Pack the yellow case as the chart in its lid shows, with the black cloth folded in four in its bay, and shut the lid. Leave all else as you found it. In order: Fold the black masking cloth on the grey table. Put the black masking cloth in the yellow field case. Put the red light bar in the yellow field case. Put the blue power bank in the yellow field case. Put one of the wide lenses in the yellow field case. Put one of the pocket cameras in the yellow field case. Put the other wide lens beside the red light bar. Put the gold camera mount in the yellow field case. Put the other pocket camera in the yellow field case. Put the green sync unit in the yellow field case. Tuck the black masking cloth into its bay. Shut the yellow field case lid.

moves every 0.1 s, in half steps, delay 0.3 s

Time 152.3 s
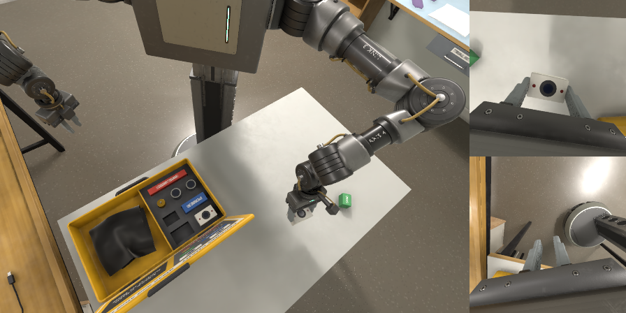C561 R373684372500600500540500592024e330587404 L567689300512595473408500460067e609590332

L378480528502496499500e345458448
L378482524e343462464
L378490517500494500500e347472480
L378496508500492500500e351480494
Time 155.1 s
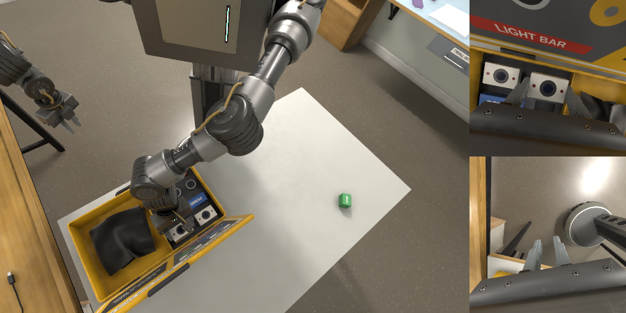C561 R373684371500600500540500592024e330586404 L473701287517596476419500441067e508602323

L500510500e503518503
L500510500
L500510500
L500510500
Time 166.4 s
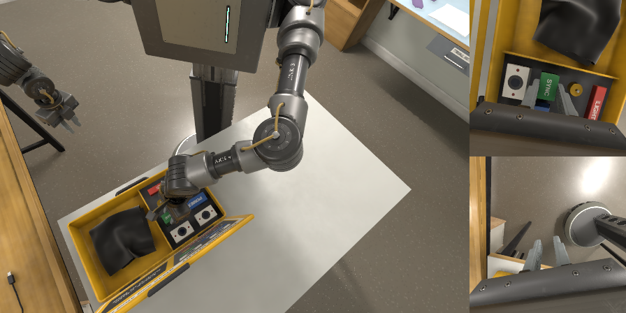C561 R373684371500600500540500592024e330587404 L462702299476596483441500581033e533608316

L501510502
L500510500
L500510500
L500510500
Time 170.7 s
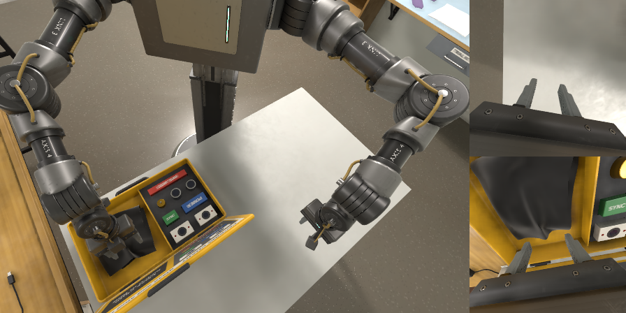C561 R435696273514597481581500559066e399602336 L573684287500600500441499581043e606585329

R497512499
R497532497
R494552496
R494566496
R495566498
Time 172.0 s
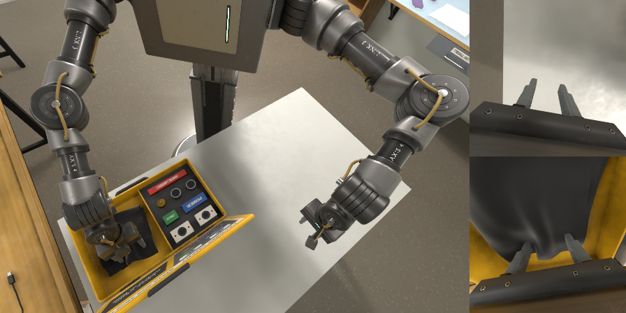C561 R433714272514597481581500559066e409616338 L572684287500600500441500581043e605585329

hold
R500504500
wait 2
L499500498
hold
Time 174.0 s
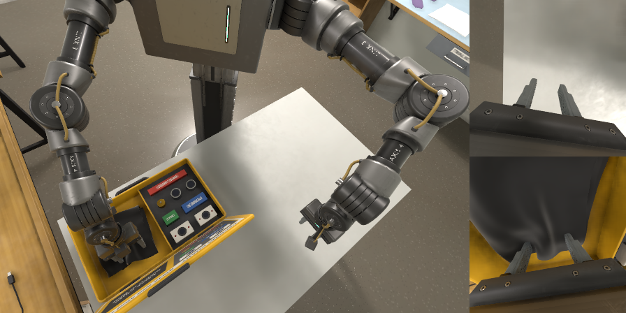C561 R433714272514597481581500559066e409616338 L572684287500600500441500581043e605585329

hold
hold
hold
hold
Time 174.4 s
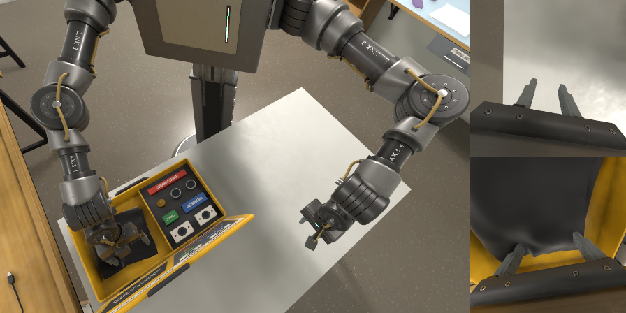C561 R433714272514597481581500559103e409616338 L572684287500600500441500581043e605585329

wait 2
R500486500
R499468503
R498444501
R498428501
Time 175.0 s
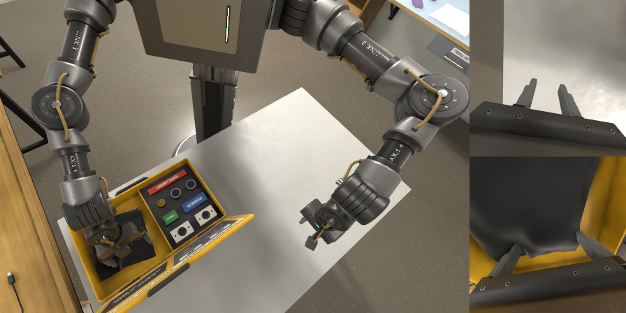C561 R433714272514597481581500559110e409616338 L572684287500600500441500581043e605585329

R500420500
R501424502
R500442500
R500462500
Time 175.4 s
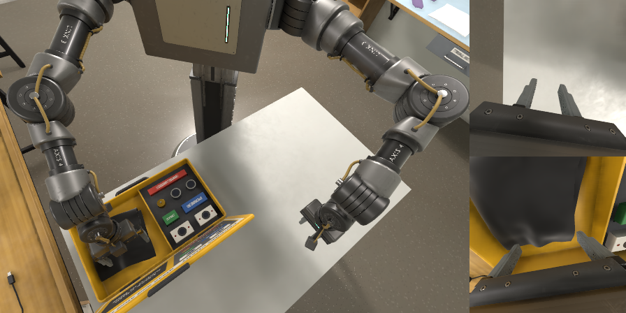C561 R433703272514597481581500559110e402608337 L572684286500600500441500581043e605585329

R500482500
R500494500
hold
hold
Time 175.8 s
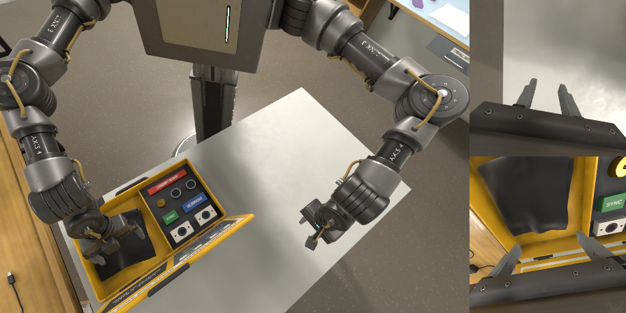C561 R433691272514597481581500559110e397600336 L572684287500600500441500581043e605585329

hold
R513478495497500499500
R528454489495500498500e503466497
R544426482494500496500
R558406479493500494500
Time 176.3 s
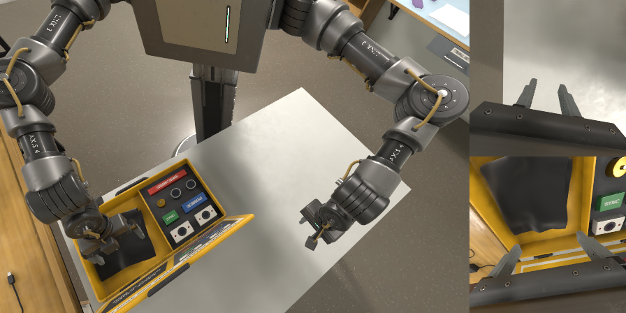C561 R433689272514597481581500559110e397600336 L572684287500600500441500581043e605585329

R566396476491502493500
R567392473491500493500
R565394474491500493500
R564394472491500493500
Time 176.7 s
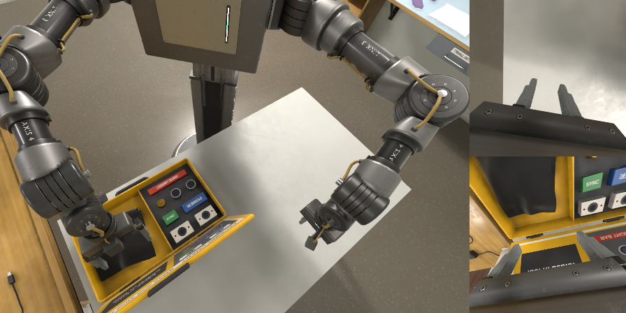C561 R444672268517595476581500558110e399591335 L572684287500600500441500581043e605585329

R567392473491500493500
R565394474491500495500e556436501
R566394476491500495500
R564400476491500493500
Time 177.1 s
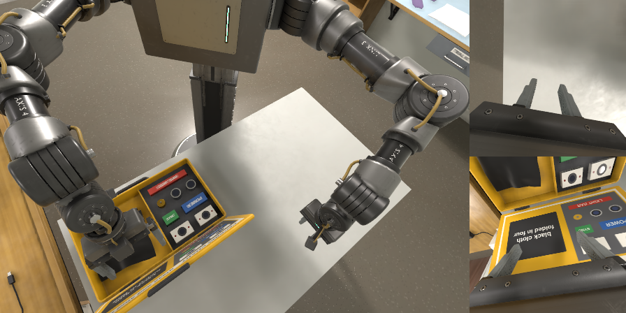C561 R458649262522592469581500558110e407579333 L572684287500600500441500581043e605585329

R550430480493500494500
R534462484496500495500
R516486491
hold
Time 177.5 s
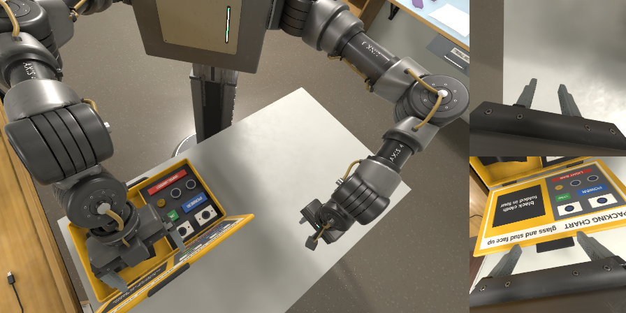C561 R472627256526589463581500558110e420567334 L572684287500600500441500581043e605585329

hold
hold
R501498502
hold
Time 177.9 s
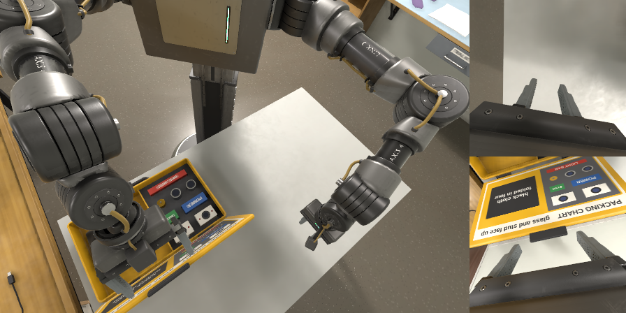C561 R475624255528588462581499558110e425564334 L572684286500600500441500581043e605585329

hold
hold
R507522491
R514542481
R517548478
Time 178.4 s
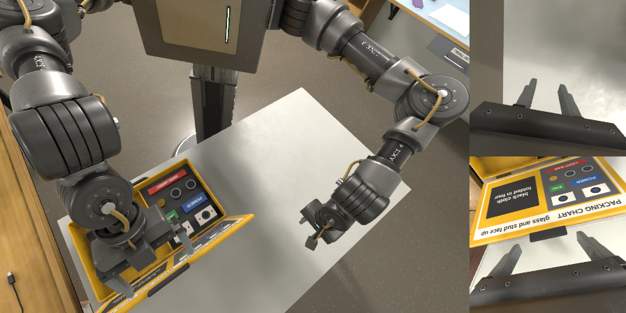C561 R476624255528588462581500558110e425564334 L572684287500600500441500581043e605585329

R514540481498500501500
R509522490
R501508497
hold
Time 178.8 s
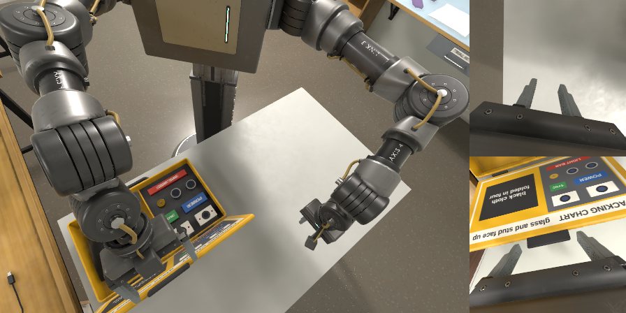C561 R478631252528588462581499558110e432569334 L572684287500600500441500581043e605585329

hold
R498502501500500500476
hold
hold
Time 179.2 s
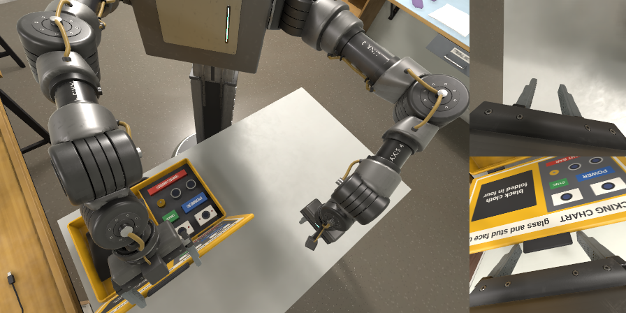C561 R479634251528588461581500558110e434572334 L572684287500600500441500581043e605585329

hold
R498500505503500501500
R484496524506500504500
R467492546509500507500
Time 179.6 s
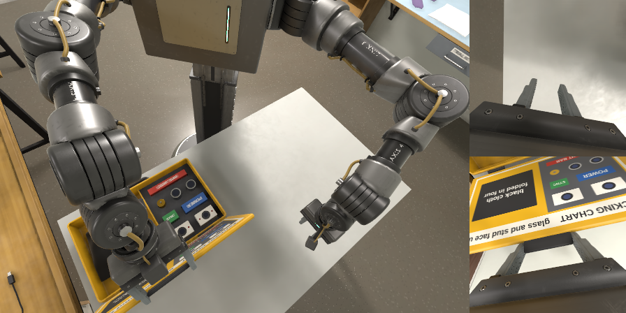C561 R479634250528588461581500558090e434572334 L572684287500600500441500581043e605585329

R448490573515500509500
R434492592518498512500e406468508
R428500600518498512506e408460513
R430508598518500512500e417460519
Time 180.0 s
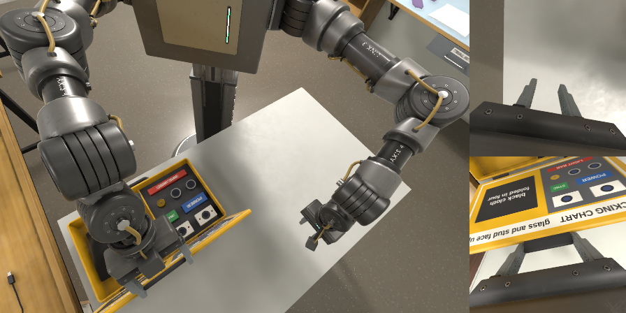C561 R476632254526589463582500558090e427569333 L573684286500600500441500581043e605585329

R433518594518500512500e427468521
R433528594516498513500e434470523
R434536592513498512500e435484522
R437544588513498510500e440502518
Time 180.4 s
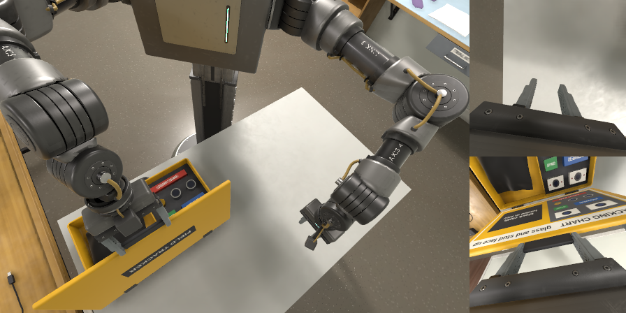C561 R462632274519594473582500558090e407562336 L572684287500600500441500581043e605585329

R441552582513500510500
R443562582515502511500
R448570573513500510500
R452578567512500508500
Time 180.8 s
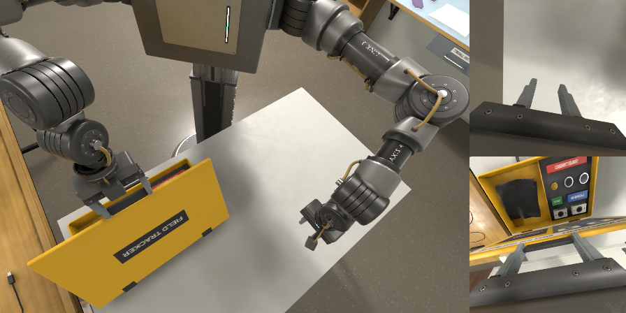C561 R448639293513598482581500559090e391559341 L572684287500600500441500581043e605585329

R458584560509502507500
R460592555509500505500
R466598548507500506500e479556502
R471598540504500505500
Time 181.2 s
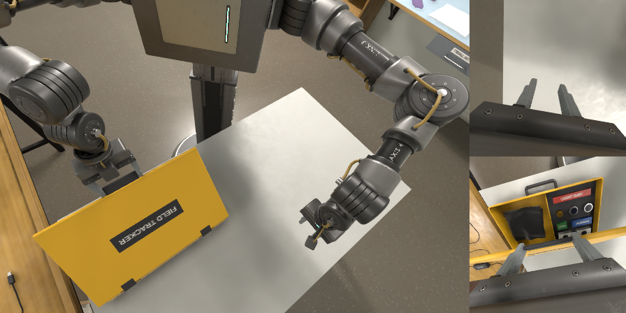C561 R436653310507599490581500558090e380567344 L572684287500600500441500581043e605585329

R477600533506500504500
R481602527
R487592520
R491580515503500501500
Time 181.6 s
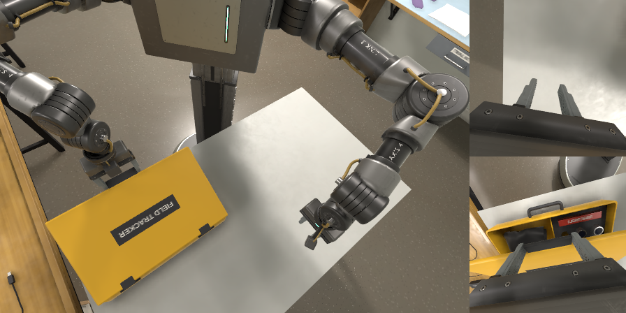C561 R428673321504600494581500559090e374579345 L572684287500600500441500581043e605585329

R494562511
R496544506
R498534505
R498526505
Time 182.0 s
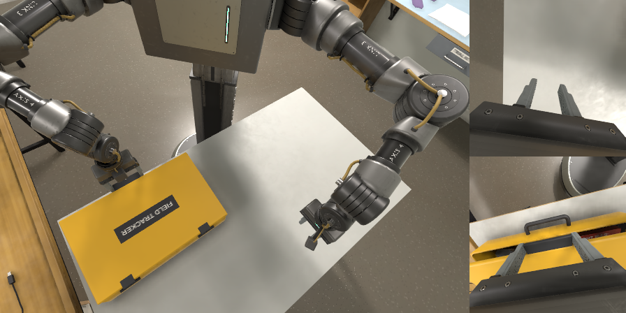C561 R425693325503600496581500559090e373594346 L572684287500600500441500581043e605585329

R498514505
hold
hold
hold
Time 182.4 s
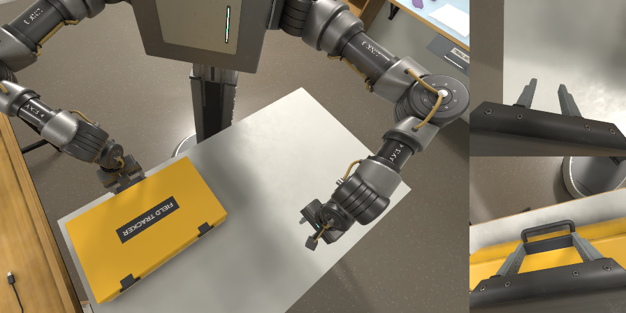C561 R425701326503600496581500558090e374600346 L572684287500600500441500581043e605585329

R499500498500500500500
hold
hold
hold
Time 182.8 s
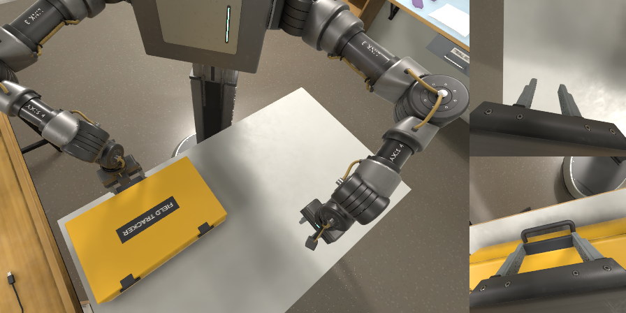C561 R425701326502600496581501558090e374600346 L572684287500600500441500581043e605585329

R500500500
hold
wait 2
R500500500500500500512
hold
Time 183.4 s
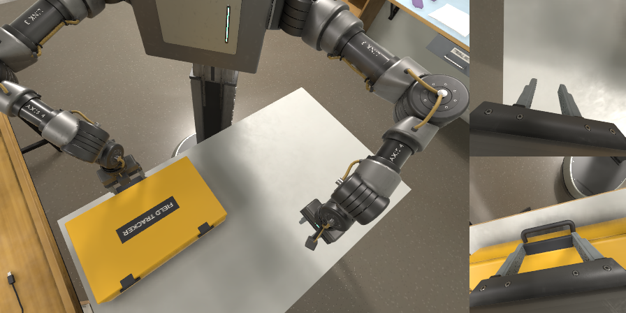C561 R425701326502600496581501558090e374600346 L572684287500600500441500581043e605585329

hold
hold
hold
R499488503502500499500
R500472504
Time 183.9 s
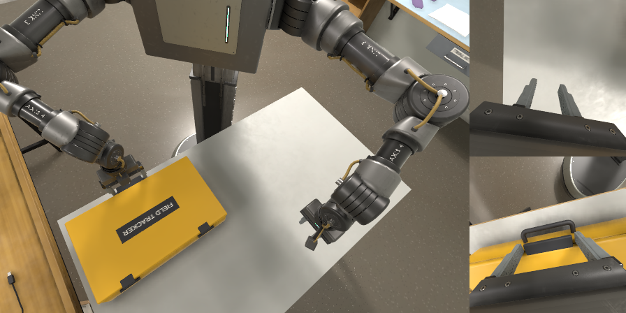C561 R425701326502600496581501558102e374600346 L572684287500600500441500581043e605585329

R499446503
R498416501
R500414500
R501432502
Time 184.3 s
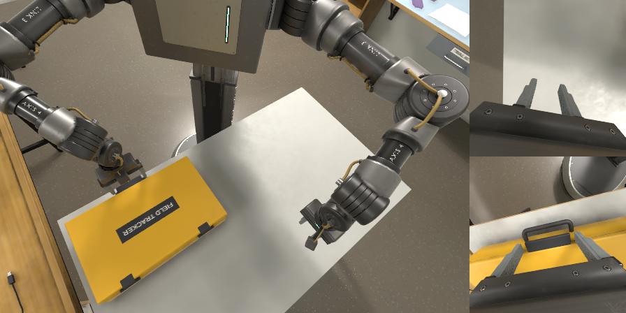C561 R424697326503600497581500559102e373598346 L572684287500600500441500581043e605585329

R501462502
R500486500e502482495
hold
hold
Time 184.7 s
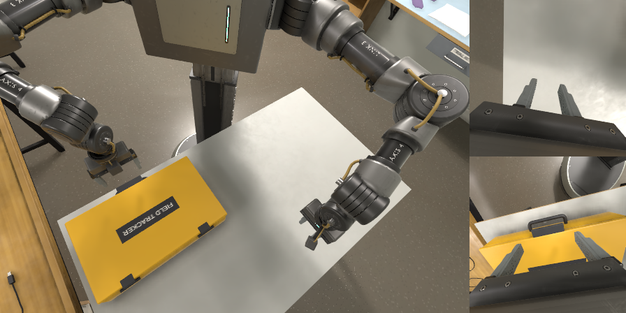C561 R424680326503600496581500558102e371587347 L572684287500600500441500581043e605585329

hold
hold
hold
hold
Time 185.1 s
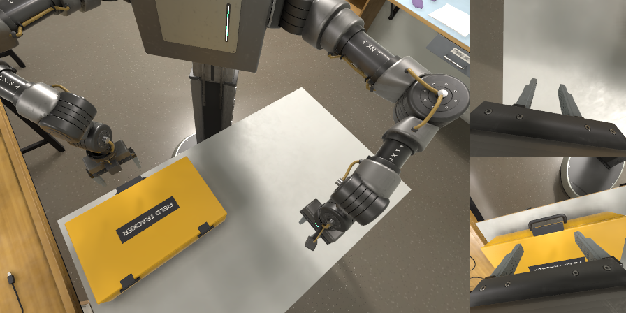C561 R424680326503600497581500558102e371585347 L572684287500600500441500581043e605585329

hold
hold
hold
hold
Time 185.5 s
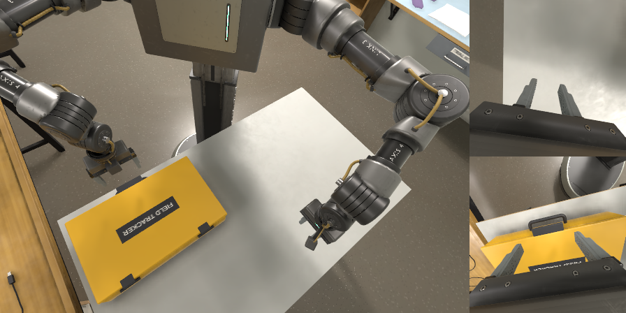C561 R424680326503600497581500559102e371585347 L572684287500600500441500581043e605585329

hold
hold
hold
hold
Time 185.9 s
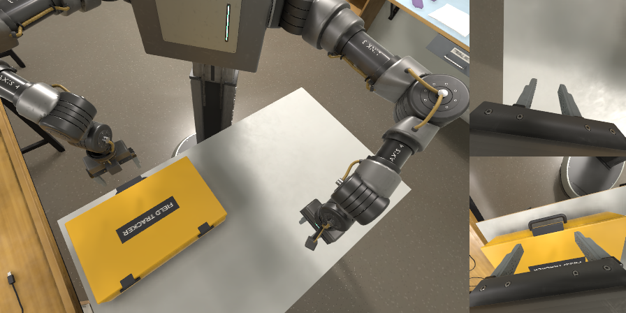C561 R424680326503600497581500559102e371585347 L572684287500600500441500581043e605585329

done
